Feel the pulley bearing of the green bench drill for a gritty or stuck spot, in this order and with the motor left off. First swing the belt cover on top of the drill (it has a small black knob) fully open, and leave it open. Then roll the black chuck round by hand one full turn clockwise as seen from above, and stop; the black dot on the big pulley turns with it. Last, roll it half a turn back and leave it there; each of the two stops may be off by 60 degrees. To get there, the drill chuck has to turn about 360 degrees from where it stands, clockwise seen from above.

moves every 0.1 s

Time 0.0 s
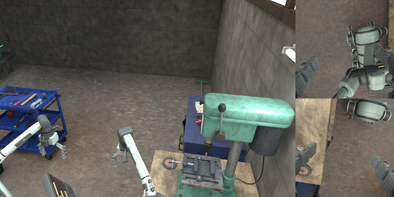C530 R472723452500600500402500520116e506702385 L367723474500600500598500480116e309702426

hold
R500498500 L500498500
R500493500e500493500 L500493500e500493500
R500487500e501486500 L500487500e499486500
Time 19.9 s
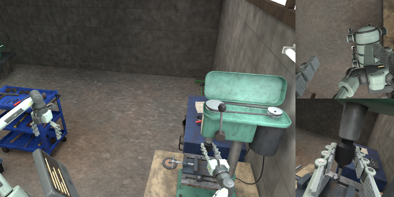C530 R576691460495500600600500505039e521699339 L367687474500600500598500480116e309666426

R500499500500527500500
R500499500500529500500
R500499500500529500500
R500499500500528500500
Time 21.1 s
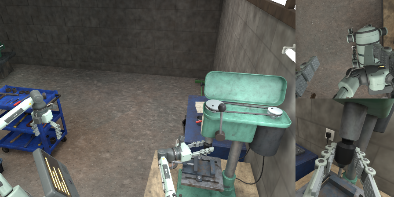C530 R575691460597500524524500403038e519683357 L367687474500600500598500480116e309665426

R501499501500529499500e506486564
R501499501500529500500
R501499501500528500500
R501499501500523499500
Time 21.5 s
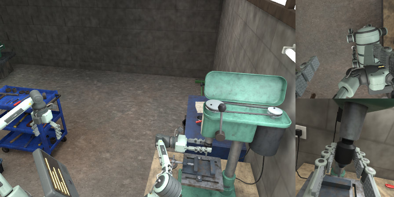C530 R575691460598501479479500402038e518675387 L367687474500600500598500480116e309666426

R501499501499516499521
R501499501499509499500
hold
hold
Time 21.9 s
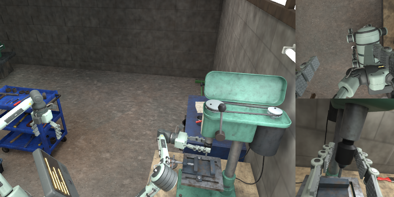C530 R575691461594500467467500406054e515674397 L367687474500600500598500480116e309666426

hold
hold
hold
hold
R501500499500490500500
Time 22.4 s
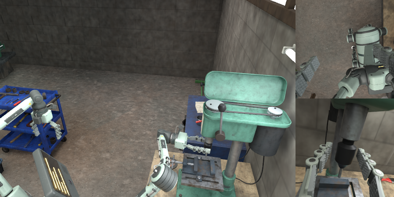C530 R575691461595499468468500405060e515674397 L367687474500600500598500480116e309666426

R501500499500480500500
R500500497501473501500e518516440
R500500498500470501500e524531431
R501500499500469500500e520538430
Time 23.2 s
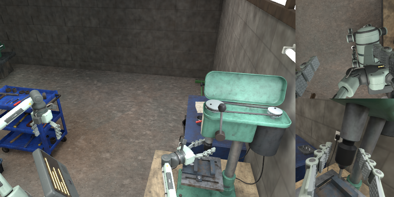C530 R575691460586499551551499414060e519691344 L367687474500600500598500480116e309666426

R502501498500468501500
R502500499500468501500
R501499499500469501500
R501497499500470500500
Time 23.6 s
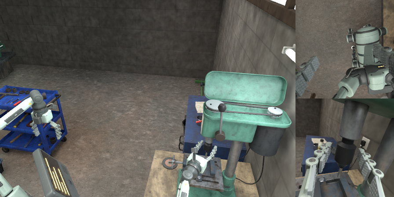C530 R576692460553500585585500447060e511697329 L367687474500600500598500480116e309666426

R501497499501471500500e492481508
R500497500501468500500e513499514
R500500501500464500500e532515522
R501502500499467500500
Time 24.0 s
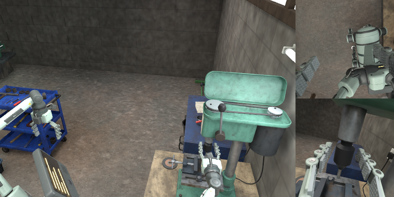C530 R576690459506499600600500494060e516695335 L367687474500600500598500480116e309666426

R501502500499474500468
R499500501500484500500
R499500501
hold
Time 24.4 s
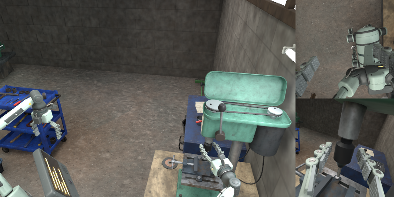C530 R576691459480500598598500520059e525699344 L367687474500600500598500480116e309666426

hold
hold
hold
hold
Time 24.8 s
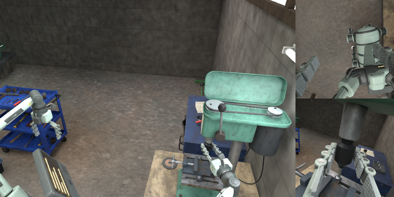C530 R576691459480500598598500520039e525699343 L367687474500600500598500480116e309666426

hold
R501500500500505500500
R501499500500512500500
R501499500500520500500
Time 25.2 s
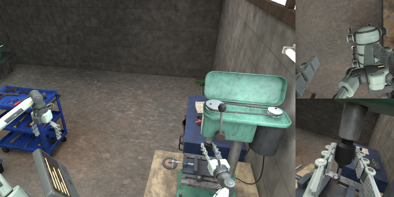C530 R576691460493500600600500507039e521698340 L367687474500600500598500480116e309666426

R501499500500526500500
R501499500500529500500
R500499500500529500500
R500500500500529500500
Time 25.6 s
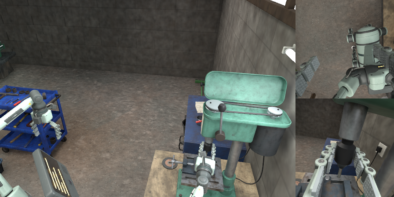C530 R576691460537500593593500463038e510695330 L367687474500600500598500480116e309666426

R500500500500529500500
R500500500500528500500e504493509
R500499501500528500500e516498518
R500499501500528500500e527502529
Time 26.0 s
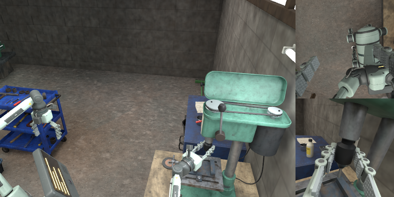C530 R575691460575500566566500425038e512692334 L367687474500600500598500480116e309666426

R500499501500528500500
R501499501500528500500
R501499501500528500500e509473557
R501499501500528499500e511481561
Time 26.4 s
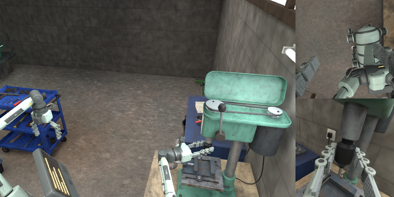C530 R575691460596500526526500404038e519683356 L367687474500600500598500480116e309666426

R501499501500528499500
R502499501500529500500
R502499501500529500500
R501499501500525499500
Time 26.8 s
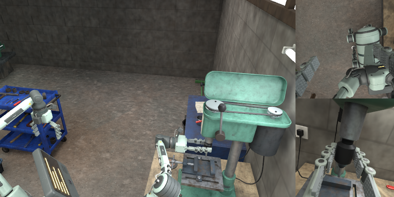C530 R575691460598501481481500402038e517674385 L367687474500600500598500480116e309665426

R501499501499518499500
R501499501499510499500
hold
hold
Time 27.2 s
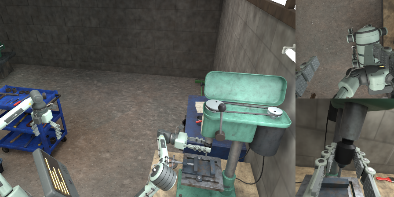C530 R575691461595500468468500405038e514673397 L367687474500600500598500480116e309665426

hold
hold
R501499501500492500500
R501499500500484500500
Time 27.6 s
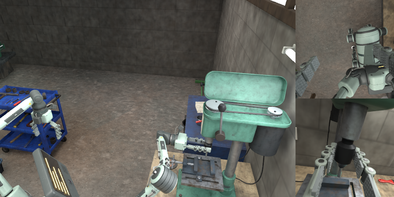C530 R575691460597500476476500403038e515673394 L367687474500600500598500480116e309665426

R502499499500476500500
R502499499500472500500
R502499499500471500500
R502499499500472500500
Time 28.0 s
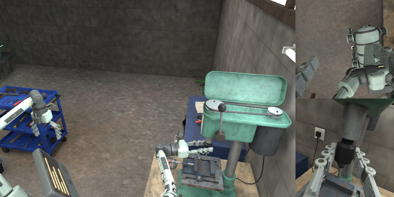C530 R575691460598500518518499402039e521680368 L367687474500600500598500480116e309665426

R502499500500472500500e501528439
R502499500500472500500e492525441
R502500500500471500500
R502500500500471500500
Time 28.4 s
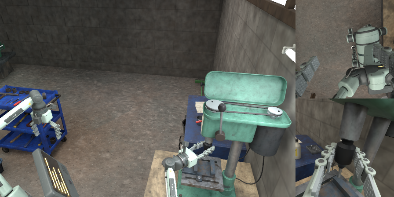C530 R575691460580500560560500420039e520694341 L367687474500600500598500480116e309666426

R502501500500472500500
R501501500500472501500
R502501500500472501500
R502500500500473500500
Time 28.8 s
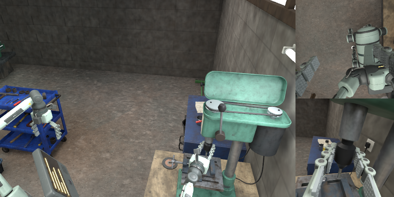C530 R576691460545500589589500455038e511697329 L367687474500600500598500480116e309666426

R502500500500474500500e492478511
R502500500500473500500
R502500500500472500500
R502499500500472500500e527504528
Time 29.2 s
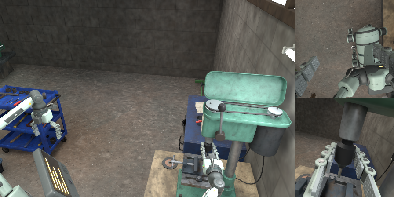C530 R576691459502500600600500498038e513691336 L367687474500600500598500480116e309666426

R502500500500477500500
R502500500500484500521
R502500500501492500500
R502500500501498500500
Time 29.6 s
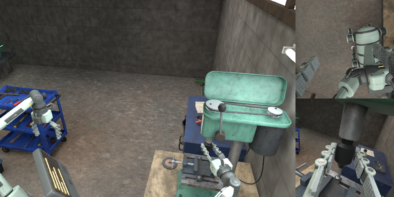C530 R576691459480500598598500520038e522694345 L367687474500600500598500480116e309666426

hold
hold
R500500501500500500500
hold
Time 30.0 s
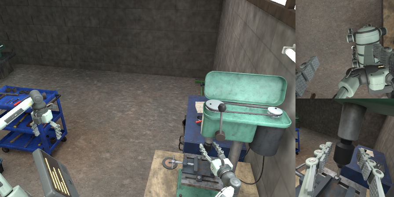C530 R576691459480500598598500520060e523694346 L367687474500600500598500480116e309666426

R499500501500508500500
R499500500500518500500
R498498499500526500500e468486472
R499499500500531500500
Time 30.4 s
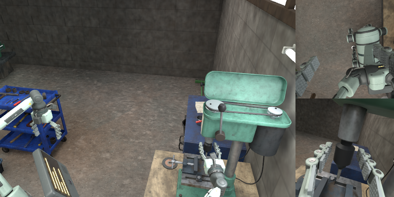C530 R576691460510500599599500490060e514691338 L367687474500600500598500480116e309666426

R499501500500533500500
R500502500500531500500
R500502500499530500500
R500501500499530501500
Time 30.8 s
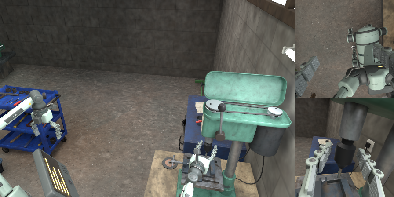C530 R576691460554500584584500446060e511696329 L367687474500600500598500480116e309666426

R500500500500530501500e518502517
R500499500500528500500
R500500500500523499500
R501500500500516499468
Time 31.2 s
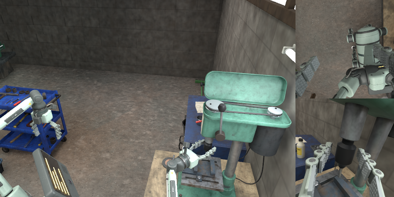C530 R575691460582500557557499418060e517694339 L367687474500600500598500480116e309665426

R501500499
hold
hold
hold
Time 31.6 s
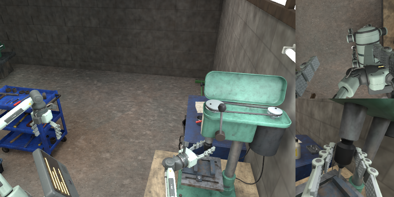C530 R575691460584500555555499416040e518692341 L367687474500600500598500480116e309666426

hold
hold
hold
R501500500500496500500
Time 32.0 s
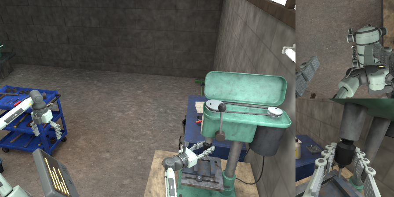C530 R575691460583500556556499417039e518692341 L367687474500600500598500480116e309666426

R501500500500489500500
R502500500500481500500
R502501500500475501500
R502501500500472500500
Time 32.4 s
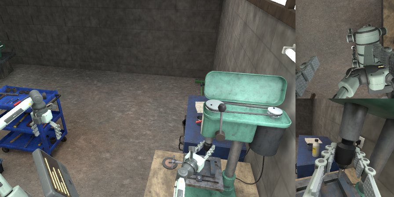C530 R575691460560500580580500440039e514698331 L367687474500600500598500480116e309666426

R502501500500472500500
R502500500500473500500
R502500500500473500500e501485514
R502500500500473500500
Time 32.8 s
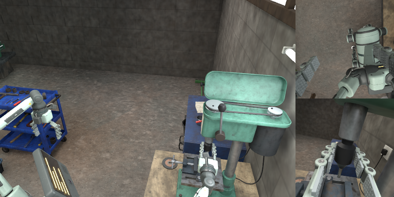C530 R576691460518500598598500482038e509691332 L367687474500600500598500480116e309666426

R502499501500472500500
R502500500500475500500
R502500501500481500500
R502500500500488500521
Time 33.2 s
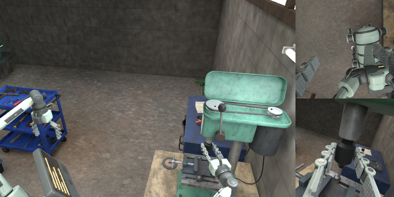C530 R576691459482500598598500518038e521694343 L367687474500600500598500480116e309666426

hold
hold
hold
hold
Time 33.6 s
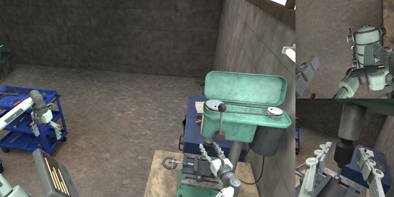C530 R576691459480500598598500520060e523695345 L367687474500600500598500480116e309666426

R500500501500500500500
hold
hold
R502500490500500500510
R505500478e494498492
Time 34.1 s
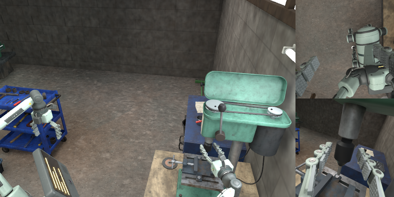C530 R577691456480500598598500520060e523695344 L367687474500600500598500480116e309666426

R507500468e491498489
R507500463
R507500464
R507500468
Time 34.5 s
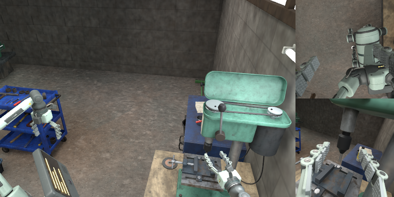C530 R580691441481500598598500519070e519696339 L367687474500600500598500480116e309666426

R505500476
R503500484
R502500492
hold
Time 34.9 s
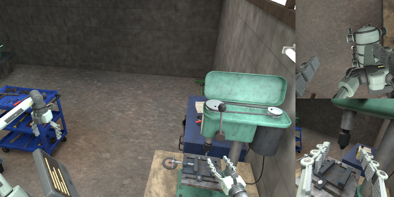C530 R581691435480500598598500520070e518697336 L367687474500600500598500480116e309666426

hold
hold
hold
hold
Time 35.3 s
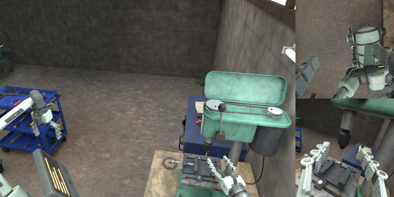C530 R581691435480500598598500520070e518697336 L367687474500600500598500480116e309666426

hold
hold
hold
hold
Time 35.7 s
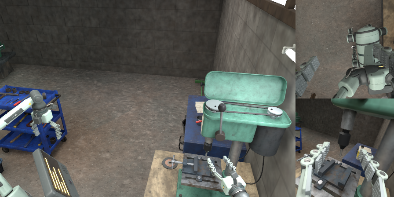C530 R581691435480500598598500520070e518697336 L367687474500600500598500480116e309666426

done
